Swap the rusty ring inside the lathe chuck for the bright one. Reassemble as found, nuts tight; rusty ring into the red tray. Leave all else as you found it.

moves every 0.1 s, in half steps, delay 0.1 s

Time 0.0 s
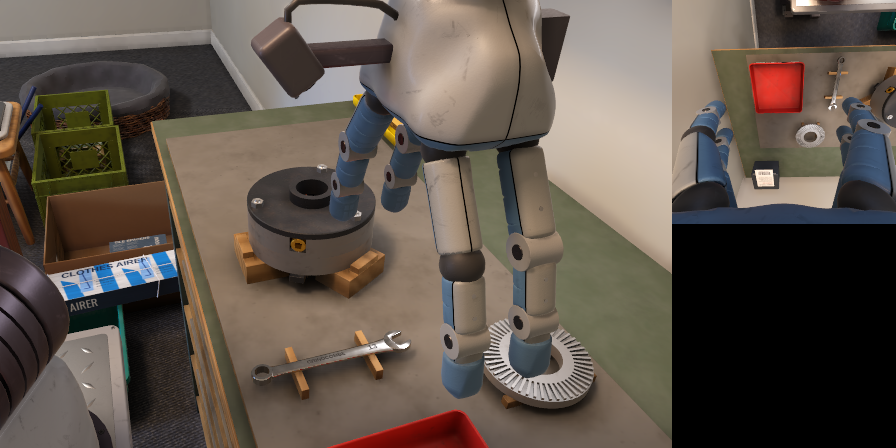C534 R512545314500600499464501593126t518426647i518574647m482574647r482426647e419472327

hold
B495500500
B484500500
B469500500
B455500500
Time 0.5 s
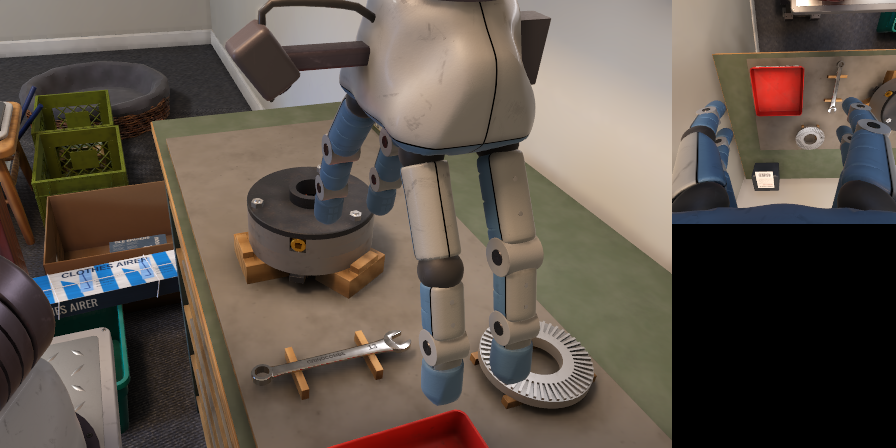C534 R508545313500600499464501593126t518426647i518574647m482574647r482426647e416472326

B447500500
B444500499
B447500499
B455500500
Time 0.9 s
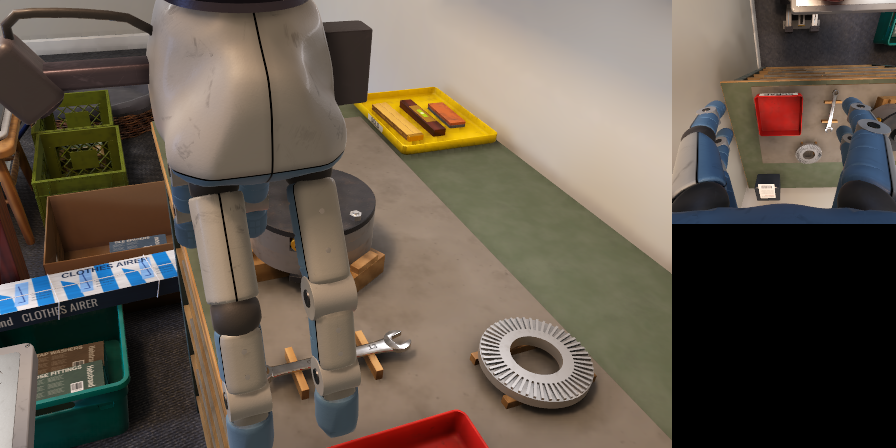C534 R486545304500600499464501593126t518426647i518574647m482574647r482426647e396472318

B467500500
B483500500
hold
hold
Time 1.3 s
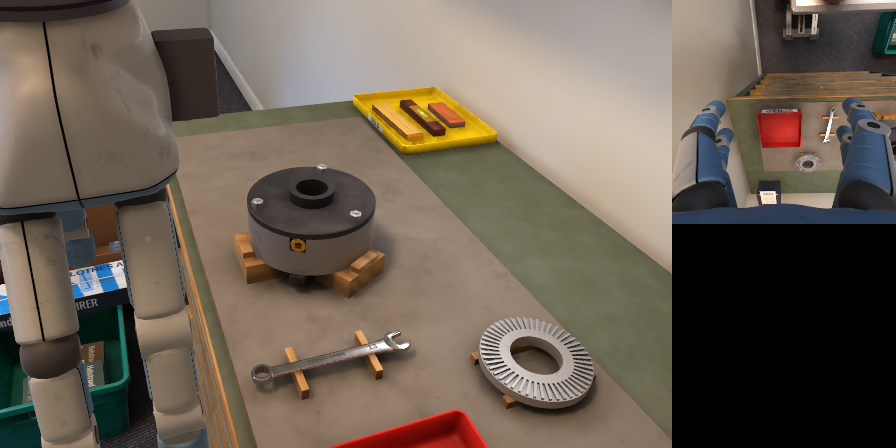C534 R475545300501600499464501593126t518426647i518574647m482574647r482426647e382472313

hold
hold
hold
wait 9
R501504514500504500500t500502500i500499500m500499500r500501500
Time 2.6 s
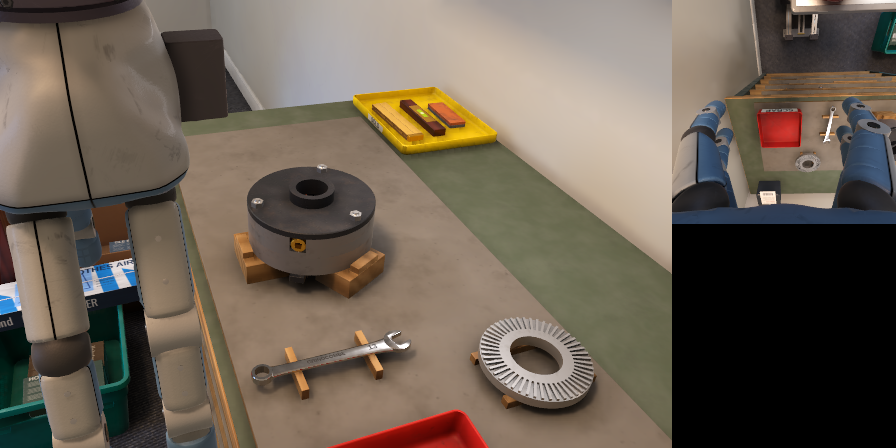C534 R475545300500600499464501593126t518426647i518574647m482574647r482426647e382472313

R505508532500508502500t500505500i500495500m500495500r500505500
R508516558500516502500t500508500i500492500m500492500r500508500
R512524584500524500500t500510500i500490500m500490500r500510500
R515530607500530500500t500510500i500490500m500490500r500511500
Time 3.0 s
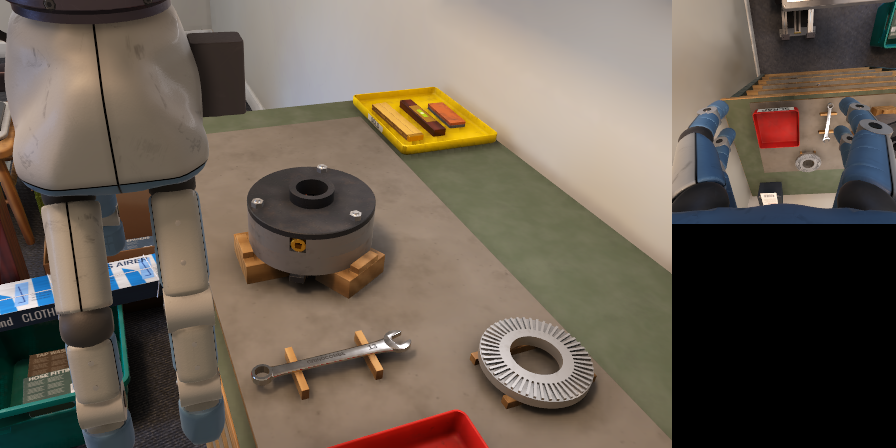C534 R476547307499600499470500596122t518431647i518569647m482569647r482431647e383471312

R517534621502534500500t500508500i500489500m500489500r500511500
R518536627502536500500t500506500i500489500m500489500r500511500
R518536627502536500500t500505500i500489500m500489500r500511500
R519536629502536500500t500506500i500489500m500489500r500511500
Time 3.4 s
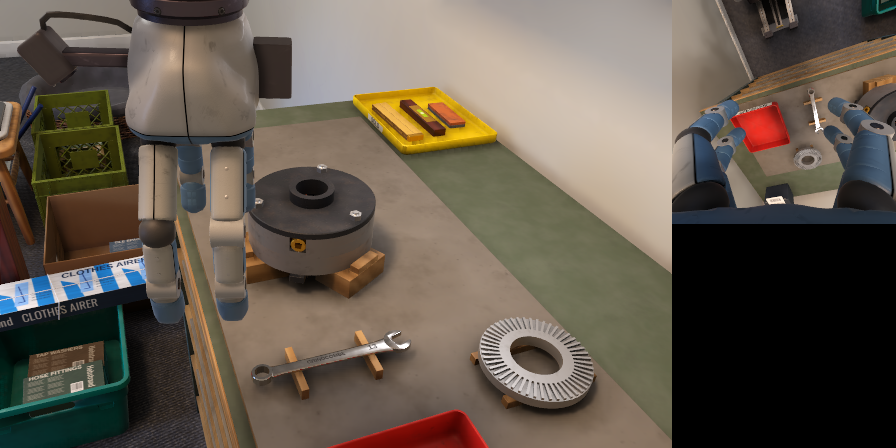C534 R480554332500600499495501600097t518442647i518556647m482556647r482444647e391471310

R519534629502536500500t500507500i500489497m500489497r500511497
R519534629502536500500t500508500i500489492m500489492r500511492
R519530631502536500500t500508500i500489488m500489488r500511488
R519528631502536500500t500508496i500490486m500490486r500510486
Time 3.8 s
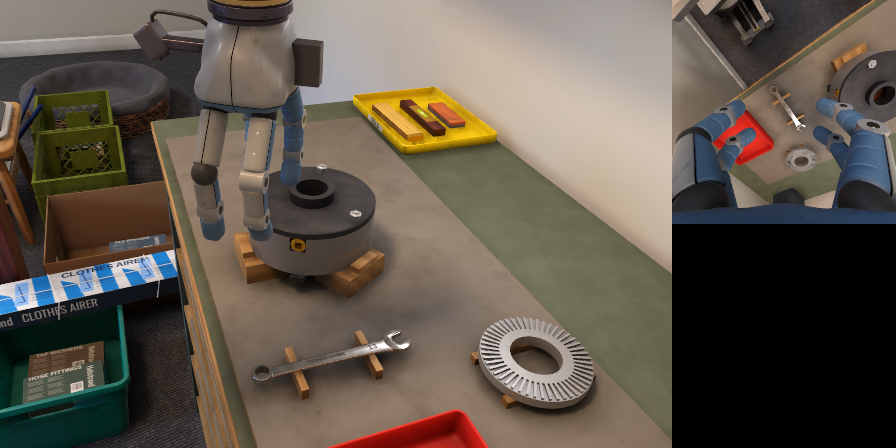C534 R484561360500600499522501598075t518450647i518542644m482542644r482459644e405472317

R519526631502538500500t500509493i500490491m500490491r500510491
R519528629502538500500t500509489i500490495m500490495r500510495
R519534629502536500500t500509488i500490499m500490499r500510499
R520540627502534500500t500509490i500494499m500494499r500506499
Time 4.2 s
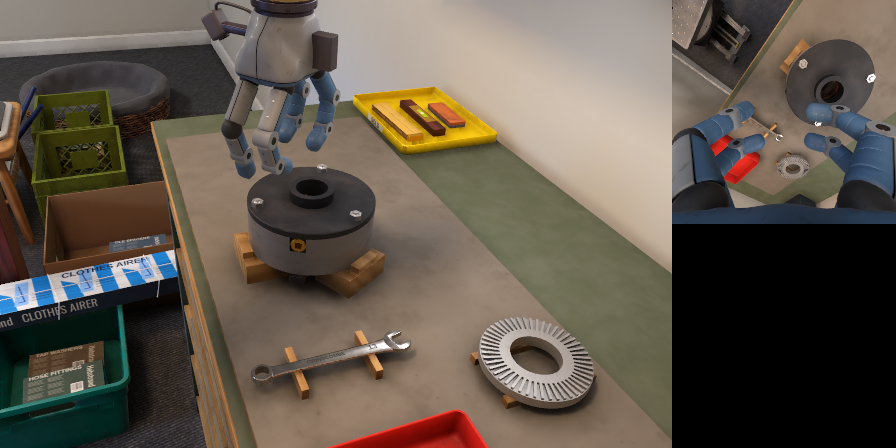C534 R488567389500600499548501588051t518462640i518529631m482529631r482471631e419476332

R519542623502534500500t500509495i500495500m500495500r500505500
R518542611502532500500t500507498i500496500m500496500r500504500
R516538595502526500500t500506500
R512528567502518500500t500505500
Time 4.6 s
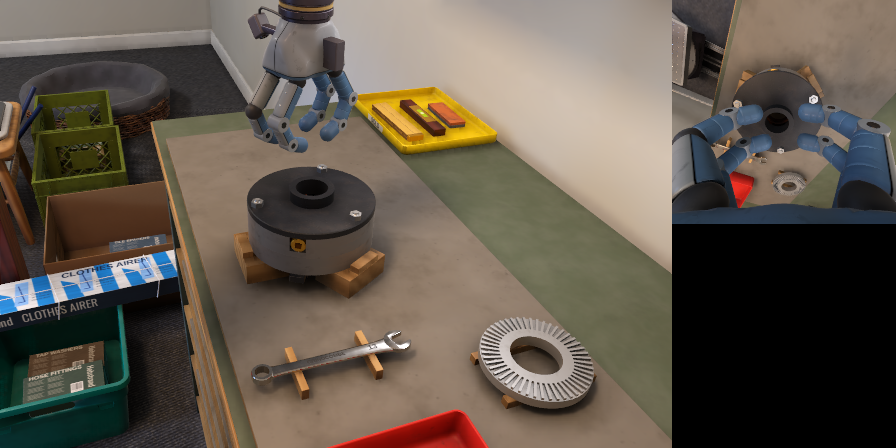C534 R491576415500600499568501573033t518473631i518522631m482522631r482479631e430485350

R505516540502512500500t500504500
R504506518t500503498i500496498m500496498r500504498
Rt500501500i500499500m500499500r500501500
Ri500499500m500499500
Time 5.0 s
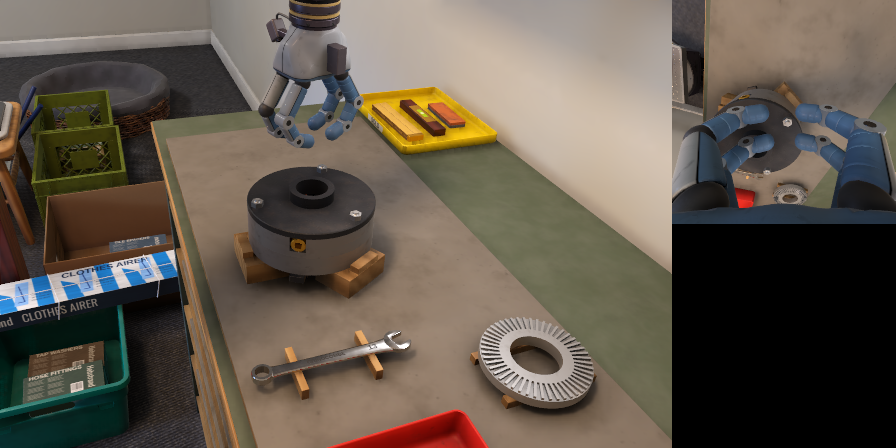C534 R493580425500600500575500566025t518478631i518519631m482519631r482481630e434490358

Rt500502501i500501501m500501501r500498501
hold
Ri500501500m500501500
hold
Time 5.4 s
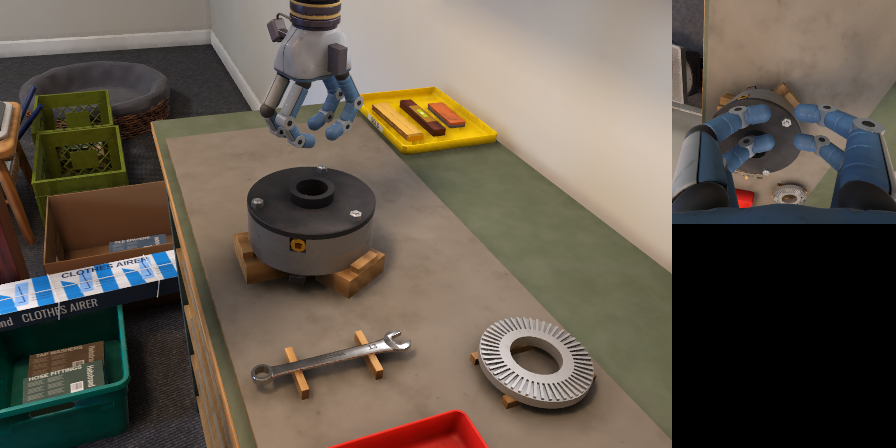C534 R493580425500600500575500566022t518481631i518519631m482519631r482481631e434490357

hold
R500500500500510500500
R502502500500524500500
R506504499500542500500
R510506498498560500500
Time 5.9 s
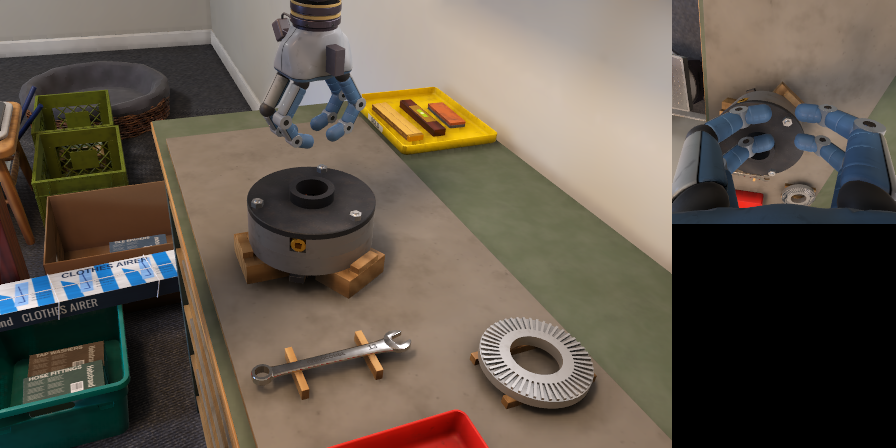C534 R493580425500600500583500556022t518481631i518519631m482519631r482481631e434490357

R512506497498576500500
R514506497500586500500
R514504497500592498500
R514506497500592498500
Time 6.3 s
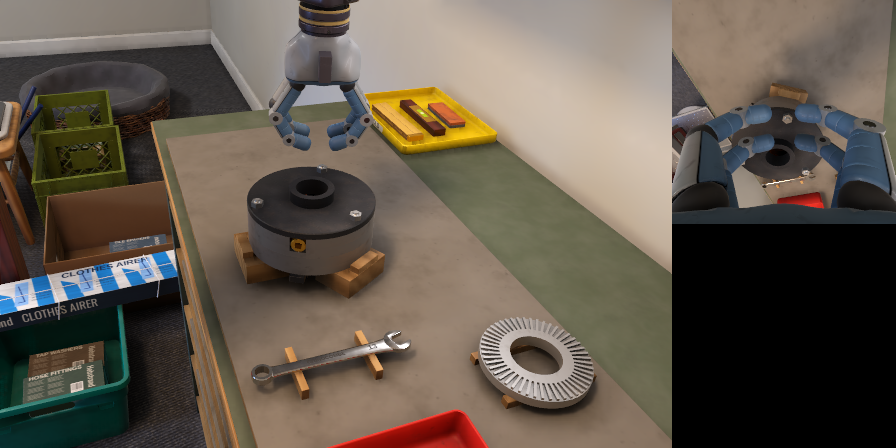C534 R496582425500600500600500500022t518481631i518519631m482519631r482481631e436491358

R514506497500590500500
R514506497500590500500
R512506499500588500500
R512506497500582500500
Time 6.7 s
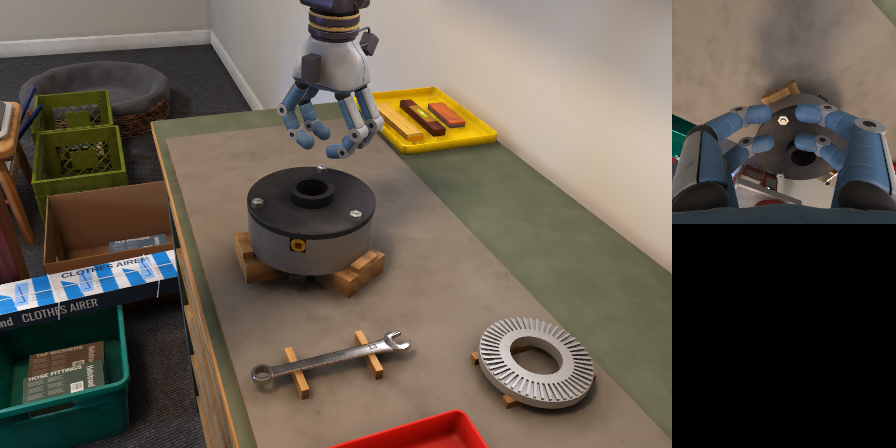C534 R499583424500600500577500437022t518481631i518519631m482519631r482481631e437492358

R510506498500568500500
R508506498500550500500
R504514499498530500500
R502522500498518500500
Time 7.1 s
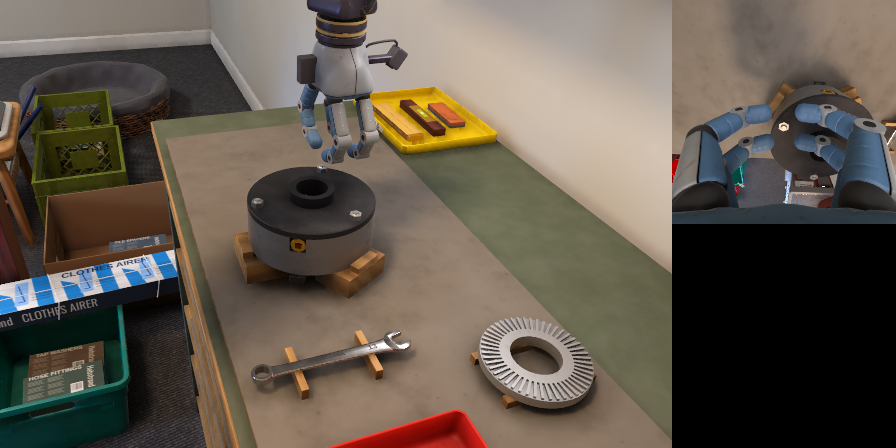C534 R501584424500600500541500409022t518481631i518519631m482519631r482481631e439493359

R500526500
R500524500
R502514500
R500504500
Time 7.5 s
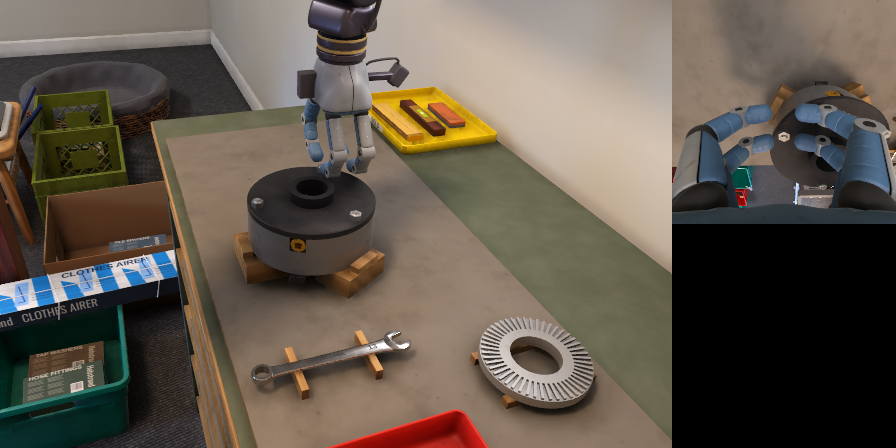C534 R501590424500600500536500407022t518481631i518519631m482519631r482481631e440495360

hold
R500500500
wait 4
R502500501
hold
R500500500
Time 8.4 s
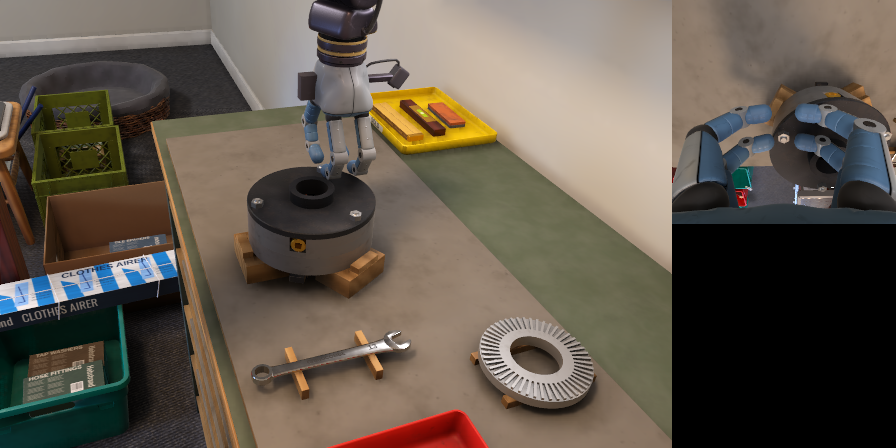C534 R501590424500600500536500407022t518481631i518519631m482519631r482481631e440495360

hold
R500502500
R500506500
R498510499
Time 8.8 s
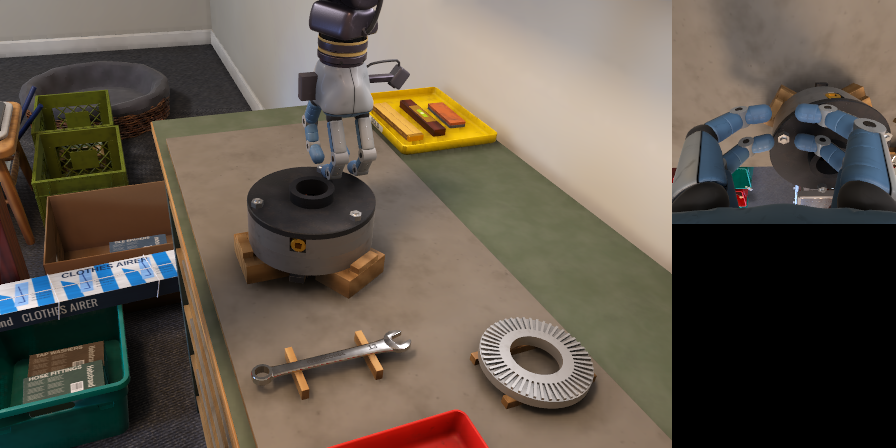C534 R502590424500600500536500407022t518481631i518519631m482519631r482481631e440495360

R498512500
R500512500
R500500500
R500498500
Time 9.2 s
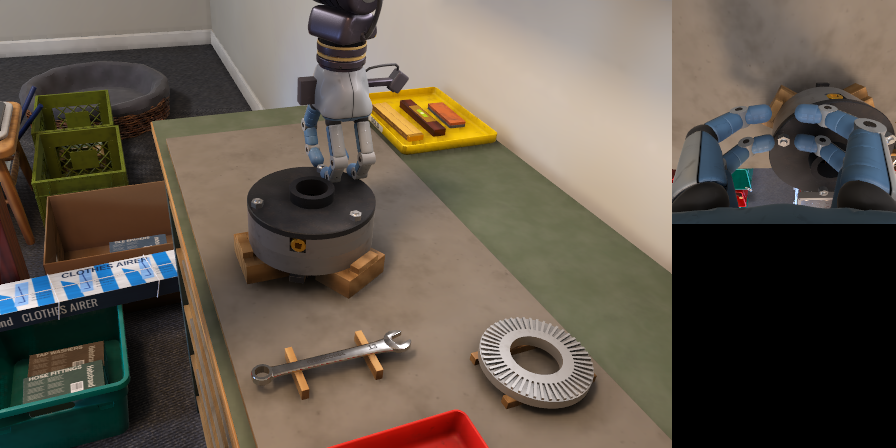C534 R501591423500600500536500407022t518481631i518519630m482519630r482481630e441495360

hold
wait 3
R500496502
R499492502502502500500t500502500i500499500m500499500r500502500
Rt500505500i500495500m500495500r500505500
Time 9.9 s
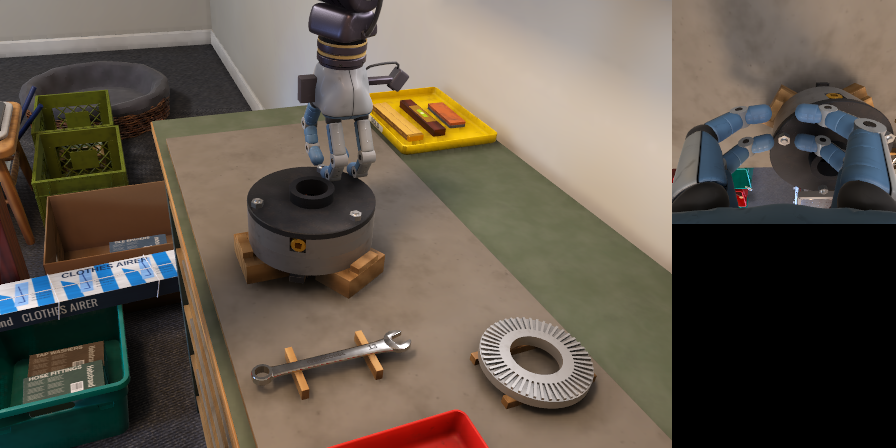C534 R501590424500600500536500407022t518481631i518519630m482519630r482481631e440495360

R500498500500502500500t500505500r500505500
Rt500504500i500495500m500495500r500505500
Rt500503500i500495500m500495500r500505500
Rt500503500i500495500m500495500r500505500
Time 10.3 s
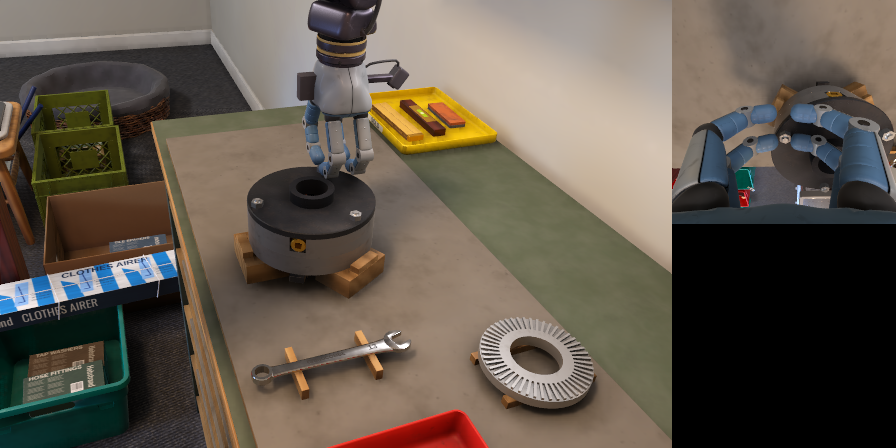C534 R501590424500600500535500406012t518486631i518514630m482514630r482486631e440495360

Rt500503500i500495500m500495500r500505500
R500500500500498500500t500504500i500495500m500501500r500505500
Rt500504499i500495500m500500499r500500499
Rt500504499i500495500r500500499
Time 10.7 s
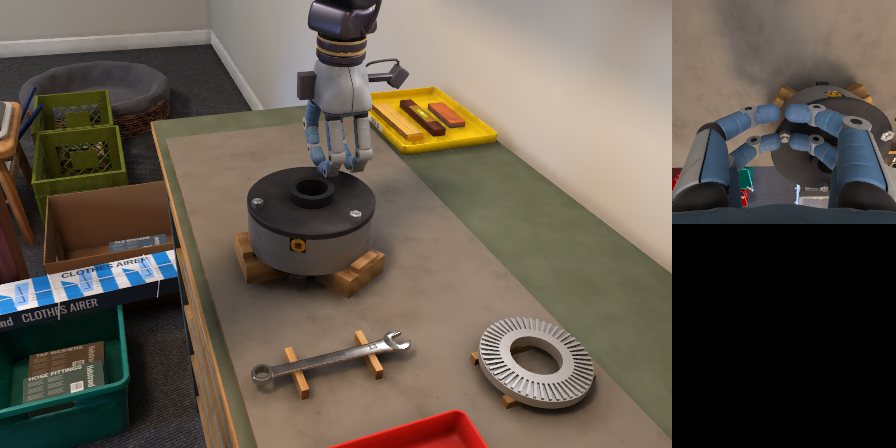C534 R501590424500600500536500407002t518490631i518508630m482513631r482489632e440495360

Rt500504500
Rt500504500
Rt500500499i500498498m500498499r500502499
Rt500500498i500496497m500497498r500504498
Rt500501498i500495497m500496498r500505498
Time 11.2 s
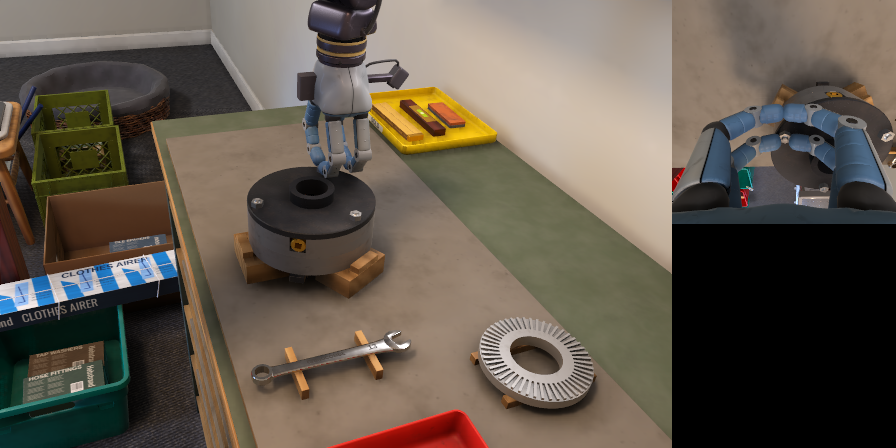C534 R501590424500600500536500407000t518493631i518506631m482513630r482489631e440495360

Rm500496499
hold
R498500499
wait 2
R500502500
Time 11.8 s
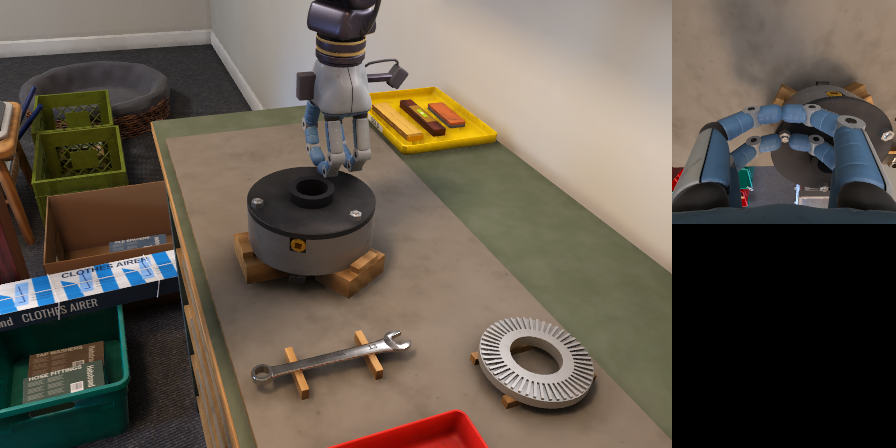C534 R501590424500600500536500407000t518492630i518505630m482512631r482489631e440495360

R499502502500476500500
R494500510500430500500i500497499
R491500513500400500500t500501499
R486500512502390500500
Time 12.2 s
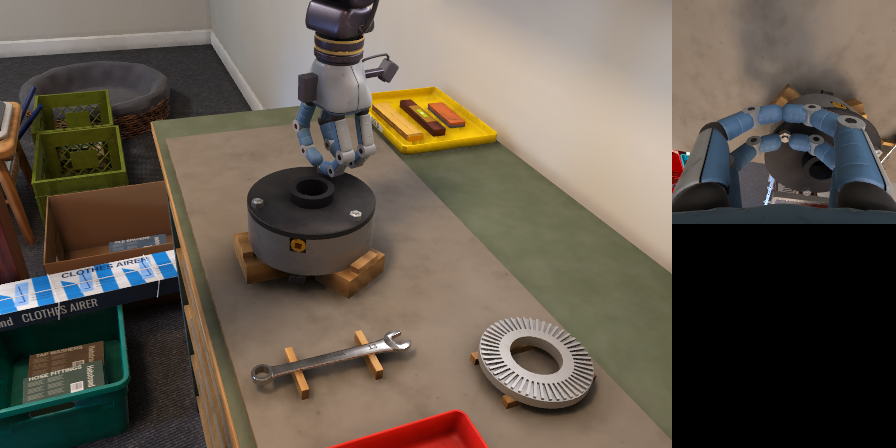C534 R500590425500600500565500424000t518492630i518505630m482513631r482489631e440495360

R485500508502390500500
R483502506502390500500
R482502502500388500500i500498498
R483502498500388500500
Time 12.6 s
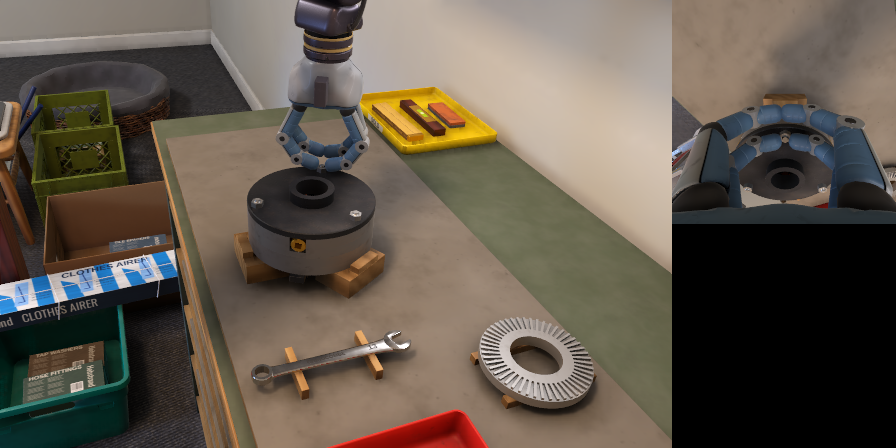C534 R497590426500600500600500497000t518492630i518505630m482513631r482489631e438494361

R485500495500390500500
R486500493500390502500
R490500492500414502500t500501499i500499499m500496498r500503498
R495502497502458500500t500497500i500504500m500499499r500500499
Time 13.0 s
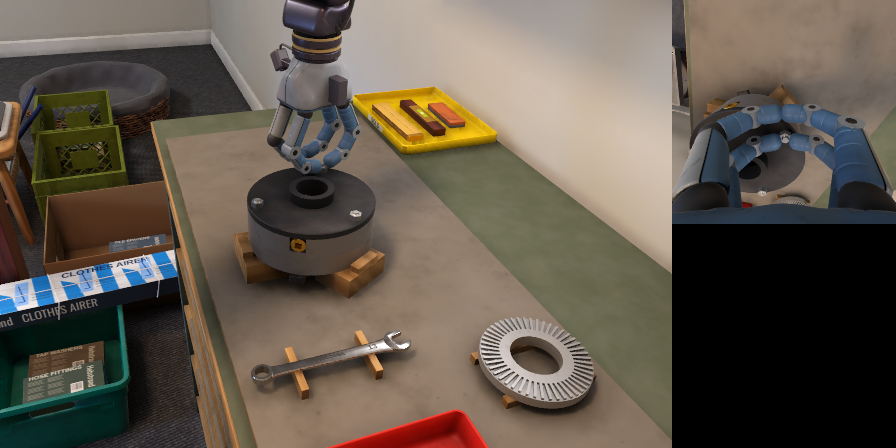C534 R494590425500600500570500571000t518492630i518505630m482513631r482489631e436493360

R500502502500514500500t500493501i500509501m500502500r500497500
R508500508500570500500t500493501i500510501m500503500r500496500
R514500509500602500500
R516500506500610500500
